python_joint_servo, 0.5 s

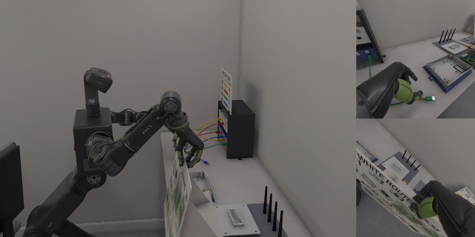R joints 159 77 -114 65 90 -115 -13, 321 -591 374, -27 1 -96, 96 0 -27, 0, tips 15 36 124, 21 49 125, 4 48 124, -12 45 120, -28 48 109. L joints 52 57 -51 112 87 -54 36, 461 121 112, -22 -57 -79, -94 35 1, 18, tips 15 -24 125, 15 -70 125, 7 -43 74, -10 -40 66, -22 -39 60. Torso joints 344. Base. Camera 71 -1679 905, 20 93 -32, 98 -21 -2
right.servo_j([2.769, 1.335, -1.984, 1.138, 1.570, -2.007, -0.232])
right.gripper.move(0.000)
right.move_thumb(0.015, 0.036, 0.124)
right.move_index(0.021, 0.049, 0.125)
right.move_middle(0.004, 0.048, 0.124)
right.move_ring(-0.012, 0.045, 0.120)
right.move_little(-0.028, 0.048, 0.109)
left.servo_j([0.915, 0.988, -0.886, 1.948, 1.512, -0.938, 0.635])
left.gripper.move(0.018)
left.move_thumb(0.015, -0.024, 0.125)
left.move_index(0.015, -0.070, 0.125)
left.move_middle(0.007, -0.043, 0.074)
left.move_ring(-0.010, -0.040, 0.066)
left.move_little(-0.022, -0.039, 0.060)
torso.move(0.344)
base.move(0.000, 0.000, 0.000)

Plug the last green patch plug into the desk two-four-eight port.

right.servo_j([2.770, 1.332, -1.984, 1.135, 1.570, -2.009, -0.232])
right.move_thumb(0.014, 0.063, 0.112)
right.move_index(0.019, 0.032, 0.117)
right.move_middle(0.005, 0.044, 0.122)
right.move_ring(-0.011, 0.041, 0.118)
left.servo_j([0.854, 0.930, -0.934, 1.896, 1.660, -0.946, 0.311])
left.gripper.move(0.017)
left.move_index(0.015, -0.069, 0.125)
left.move_middle(0.006, -0.044, 0.075)
left.move_little(-0.021, -0.039, 0.060)
